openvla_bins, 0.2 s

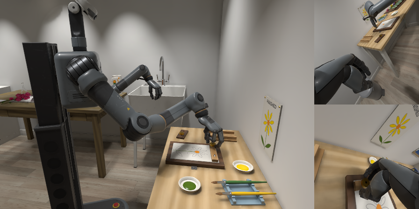R 270 186 918, 1 96 28, 66 21 -72, 36, tips 17 21 123, 26 73 125, 6 73 124, -13 41 65. L -21 -52 1430, 2 96 27, -81 -14 57, 14, tips 16 -31 124, 25 -62 125, 6 -62 125, -14 -62 121. Base. Camera 487, -2 -96 -28

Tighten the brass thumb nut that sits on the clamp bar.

128 128 128 129 71 111 96 128 128 128 128 128 128 128 128 128 128 127 129 128 128 128 128 128 128 37 128 128 128 128 128 128 128 128 128 128 128 128 128 128 128
